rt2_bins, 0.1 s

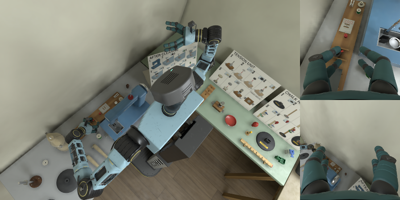R 304 -265 614, 78 56 -28, 61 -79 10, 112, tips 19 -66 131, 19 66 131, -19 66 131, -19 -66 131. L 395 247 79, 17 -62 -77, -96 -28 0, 42, tips 19 29 131, 19 -29 131, -19 -29 131, -19 29 131. Base. Camera -2 308 1290, 18 -35 -92, -73 -68 12

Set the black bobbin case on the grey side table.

0 128 128 128 128 128 128 0 128 128 128 128 128 128 128 128 128 128 128 128 136 125 124 132 128 117 160 128 128 128 128 128 128 128 128 128 128 128 128 128 128 128
